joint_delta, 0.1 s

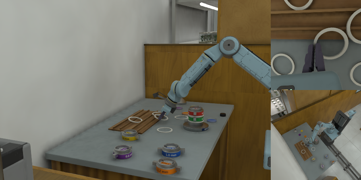R joints 15 47 24 96 119 -16 51, 713 23 35, 54 6 -84, 17 -98 4, 4. Torso joints 426. Base. Camera 182 1540 505, 40 -90 -19, -91 -40 -2

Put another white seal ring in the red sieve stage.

R556480585509569434446496 B500500500
